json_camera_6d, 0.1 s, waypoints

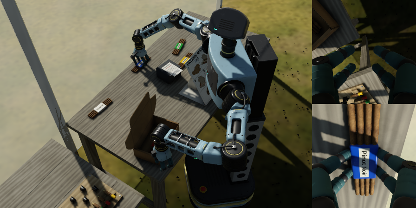R -100 -276 2239, 5 66 75, -83 -39 40, 38, tips 19 -27 130, 19 28 131, -19 28 131, -19 -27 131. L 31 269 1509, 5 66 75, 46 65 -61, 30, tips 19 23 131, 19 -23 131, -19 -23 131, -19 23 131. Base. Camera 1495, -6 -66 -75
{"right": {"position": [-0.100, -0.276, 2.239], "rotation": [-0.557, 0.639, -0.531, -0.829, -0.388, 0.403], "gripper": 0.038, "thumb": [0.019, -0.027, 0.130], "index": [0.019, 0.028, 0.131], "middle": [-0.019, 0.028, 0.131], "ring": [-0.019, -0.027, 0.131]}, "left": {"position": [0.031, 0.269, 1.509], "rotation": [0.888, -0.373, 0.267, 0.456, 0.649, -0.609], "gripper": 0.030, "thumb": [0.019, 0.023, 0.131], "index": [0.019, -0.023, 0.131], "middle": [-0.019, -0.023, 0.131], "ring": [-0.019, 0.023, 0.131]}, "base": [0.000, 0.000, 0.000]}

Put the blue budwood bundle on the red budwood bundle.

{"right": {"position": [-0.103, -0.312, 2.195], "rotation": [-0.557, 0.638, -0.531, -0.829, -0.386, 0.405], "gripper": 0.024, "thumb": [0.019, -0.015, 0.128], "index": [0.019, 0.007, 0.125], "middle": [-0.019, 0.008, 0.125], "ring": [-0.019, -0.009, 0.126]}, "left": {"position": [0.031, 0.268, 1.509], "rotation": [0.890, -0.370, 0.266, 0.453, 0.651, -0.610], "gripper": 0.030, "thumb": [0.019, 0.024, 0.131], "index": [0.019, -0.023, 0.132], "middle": [-0.019, -0.024, 0.131], "ring": [-0.019, 0.023, 0.130]}, "base": [0.000, 0.000, 0.001]}
